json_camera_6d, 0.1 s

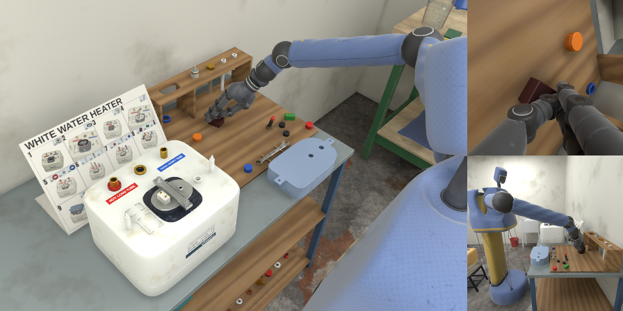R -61 -145 1674, -67 57 47, -74 -43 -52, 0, tips 0 20 174, 15 27 191, -15 26 192. Base. Camera 1113, 7 -71 -70
{"arm": {"position": [-0.061, -0.145, 1.674], "rotation": [0.099, 0.698, -0.710, -0.737, -0.428, -0.523], "gripper": 0.000, "thumb": [0.000, 0.020, 0.174], "index": [0.015, 0.027, 0.191], "middle": [-0.015, 0.026, 0.192]}, "base": [0.000, 0.000, 0.000]}

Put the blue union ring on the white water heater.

{"arm": {"position": [-0.035, -0.148, 1.686], "rotation": [0.100, 0.696, -0.711, -0.740, -0.426, -0.521], "gripper": 0.000, "thumb": [0.000, 0.043, 0.154], "index": [0.015, 0.021, 0.191], "middle": [-0.015, 0.017, 0.191]}, "base": [0.000, 0.000, 0.000]}
